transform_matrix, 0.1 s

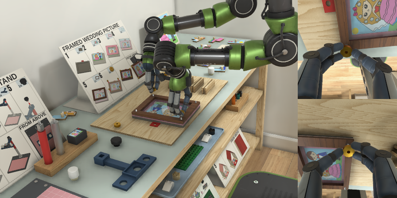R 526 111 72, 0 0 -100, 17 -98 0, 16, tips 0 -17 145, 12 15 146, -12 17 146. L 338 243 71, 0 0 -100, -17 -99 0, 16, tips 0 17 145, 12 -16 147, -12 -15 146. Base. Camera -168 1282 684, 47 -77 -44, -87 -49 -8
right matrix: 0.985 0.175 0.001 0.526 0.175 -0.985 0.003 0.111 0.002 -0.002 -1.000 0.072; gripper: 0.016; thumb: 0.000 -0.017 0.145; index: 0.012 0.015 0.146; middle: -0.012 0.017 0.146
left matrix: 0.985 -0.171 0.001 0.338 -0.171 -0.985 -0.003 0.243 0.001 0.003 -1.000 0.071; gripper: 0.016; thumb: 0.000 0.017 0.145; index: 0.012 -0.016 0.147; middle: -0.012 -0.015 0.146
base: 0.000 0.000 0.000

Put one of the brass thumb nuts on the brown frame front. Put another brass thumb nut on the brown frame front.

right matrix: 0.985 0.175 0.002 0.527 0.175 -0.985 0.002 0.112 0.002 -0.002 -1.000 0.063; gripper: 0.001; thumb: 0.000 -0.009 0.142; index: 0.012 0.008 0.143; middle: -0.012 0.008 0.143
left matrix: 0.985 -0.171 0.001 0.339 -0.171 -0.985 -0.003 0.243 0.001 0.003 -1.000 0.062; gripper: 0.000; thumb: 0.000 0.008 0.142; index: 0.012 -0.008 0.144; middle: -0.012 -0.009 0.144
